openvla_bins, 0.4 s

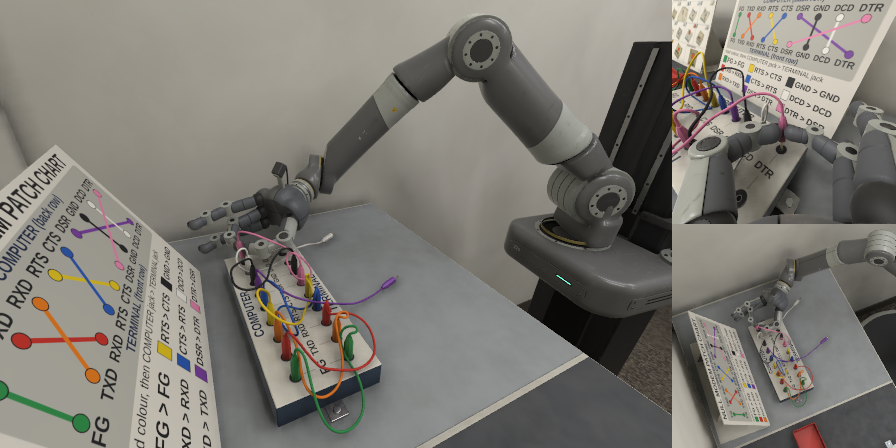R -172 44 606, -49 58 -65, -87 -26 42, 3, tips 0 -16 158, 30 94 176, 0 10 161, -30 94 176. Base. Camera 1213, 1 -89 -46

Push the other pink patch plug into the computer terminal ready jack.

128 131 129 128 128 128 0 128 128 128 128 128 128 128 128 128 128 128 128 128 128 128
